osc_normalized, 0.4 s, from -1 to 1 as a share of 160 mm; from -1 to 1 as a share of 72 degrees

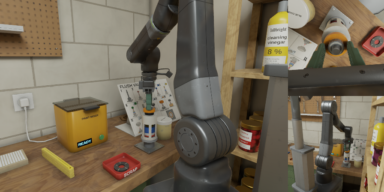R 435 -26 201, 0 0 -100, -86 51 0, 44. Base. Camera -262 316 417, 89 -40 -21, -41 -91 0

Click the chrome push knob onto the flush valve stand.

[0.017, -0.059, 0.170, 0.000, 0.001, 0.017, -0.07, 0.000, 0.000, 0.000]
